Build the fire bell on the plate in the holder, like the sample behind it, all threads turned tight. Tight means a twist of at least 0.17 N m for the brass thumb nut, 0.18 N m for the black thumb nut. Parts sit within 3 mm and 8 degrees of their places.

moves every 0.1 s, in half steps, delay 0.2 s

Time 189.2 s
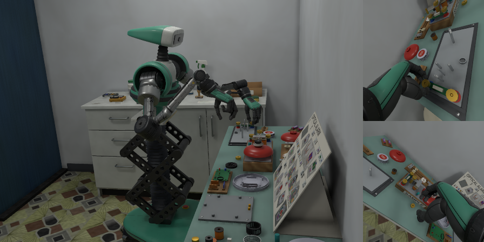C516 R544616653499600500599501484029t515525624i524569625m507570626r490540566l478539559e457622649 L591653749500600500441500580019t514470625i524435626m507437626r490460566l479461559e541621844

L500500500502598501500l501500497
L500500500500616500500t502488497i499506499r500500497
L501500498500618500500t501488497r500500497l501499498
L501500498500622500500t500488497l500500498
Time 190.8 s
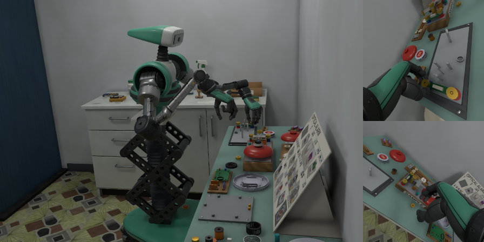C516 R544616653499600500599501484029t515525624i524569625m507570626r490540566l478539559e457622649 L591654749499600501444499583021t515471624i524437626m506435626r490460566l479461559e542619844

L502500501500584500500t502488497
L502500501500610500500t502490498m500504499r500500497l501499497
L503500499500618500500t501490497i499506498r500500497l501500498
L501500498500622500500t500488497i499507498m499505498l500500498
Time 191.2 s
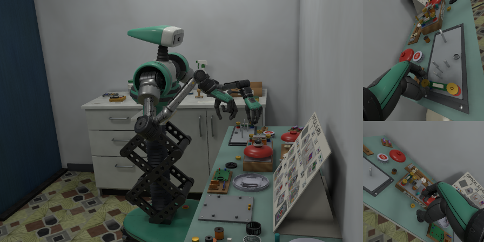C516 R544616653499600500599501484029t515525624i524569625m507570626r490540566l478539559e457622649 L591654749500600501470499595017t516469624i524436625m506437625r490460563l479461557e543618844

L501500498499622502500r500500497l500500498
L498498499499590502500l500500498
L498498499500544500500r500500497l500499498
Ll500499498
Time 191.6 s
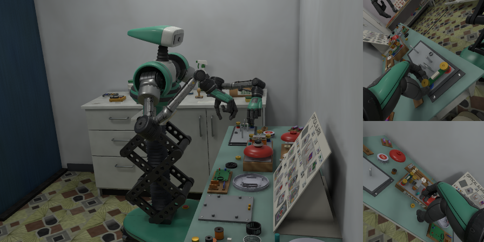C516 R544616653499600500599501484029t515525624i524569625m507570626r490540566l478539559e457622649 L591654749500600500554500584017t516469624i524436625m506438625r491460560l479460554e551612828

Lt499491497i499505499m501502499r499499498
Lt499492498i499504499
L500498500500500500500t500497499i500502499m500501499r500499500
L498498499500502500500t501500500i501500500m499500500r501501501l500500501
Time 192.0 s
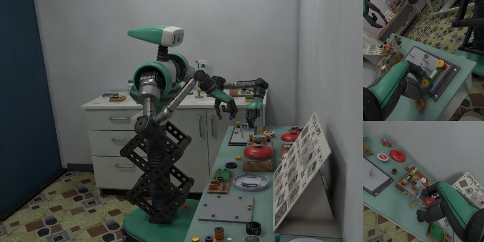C516 R544616653499600500599501484029t515525624i524569625m507570626r490540566l478539559e457622649 L591654749500600501558499581018t515469624i524436625m506437625r490459557l479459552e552612826

L498500499500470500500t501501500i500499500m499499500
L497500501500420500500t500501500i500498500m500498500
L498500503500388500500t500501500i500497500m500497500
L496498502498382499500t499499500i500499500m501499501r500500502l500501502
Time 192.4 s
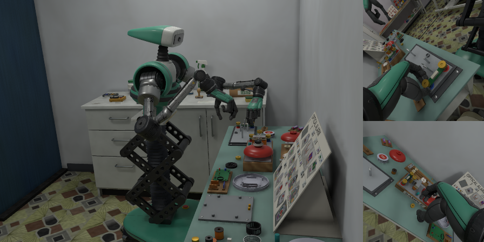C516 R544616653499600500599501484029t515525624i524569625m507570626r490540566l478539559e457622649 L591654749500600501537499593021t516472625i524435625m505436625r491460558l478459553e550614832

L498498499498382499500i499505500m501504501r499499508l500502507e461530551
L498500499498382499500i499505500
L498500499497404501500i500505500m500505500
L500498500498446499500t500495499i500501500m500502499r500500501
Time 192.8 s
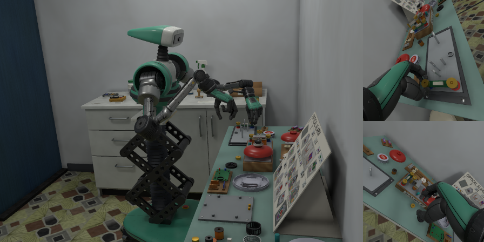C516 R544616653499600500599501484029t515525624i524569625m507570626r490540566l478539559e457622649 L591654749500600501457499590020t515472625i524437626m507436626r490460565l478461558e542620843

L502500501500506500500t501490498i499502499m499505497r500500498l501499499
L501502503502564501500t501486496i499504498m499507496r500500497l501499497e511488498
L502500504502602501500i499505498r500500497
L502500501500618500500t499488496i499507498m500508497r500500497l501500497
